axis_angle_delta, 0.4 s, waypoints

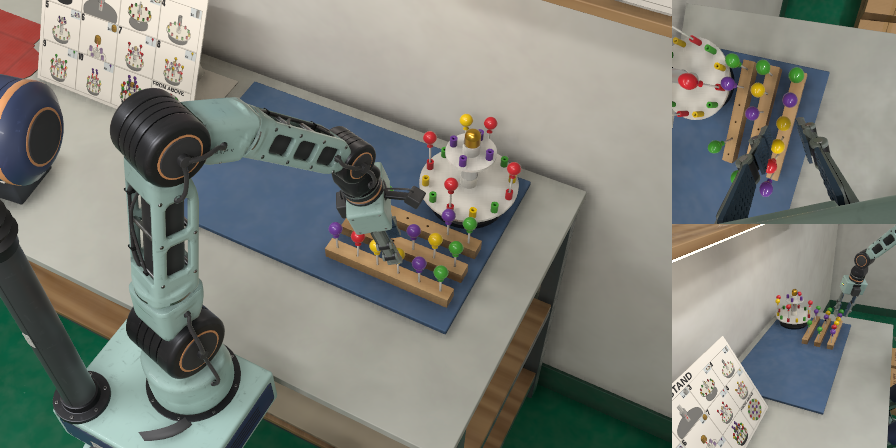R 406 -153 139, 24 -14 -96, -85 -50 -14, 39. Base. Camera -441 -613 1421, 51 35 -78, 50 -87 -6

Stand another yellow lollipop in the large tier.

position: 0.9 -0.2 -3.2
